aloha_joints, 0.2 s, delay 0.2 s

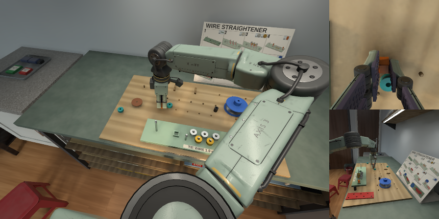R joints 40 107 -96 111 -76 79 149, 674 124 805, 0 0 -100, 98 17 0, 14. Torso joints 592. Base. Camera 231 16 1316, 62 13 -77, 21 -98 0
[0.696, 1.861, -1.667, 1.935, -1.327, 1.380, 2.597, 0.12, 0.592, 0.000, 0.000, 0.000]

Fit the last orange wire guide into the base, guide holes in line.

[0.734, 1.892, -1.611, 1.961, -1.284, 1.413, 2.533, 0.08, 0.592, 0.000, 0.000, 0.000]
